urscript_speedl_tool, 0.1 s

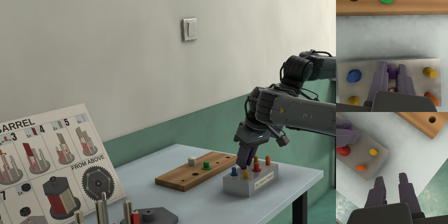R 297 365 1257, -40 92 -4, -9 1 100, 23. L 193 422 1173, -24 91 33, 81 -1 59, 16. Base. Camera 490, -2 21 98, 100 7 0

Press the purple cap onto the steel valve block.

speedl(in_tool([0.000, 0.000, 0.000, 0.00, 0.00, 0.00]), a=5) # right
rq_move(193) # right
speedl(in_tool([0.000, 0.000, 0.000, 0.00, 0.00, 0.00]), a=5) # left
rq_move(182) # left
set_base([0.000, 0.000, 0.00])
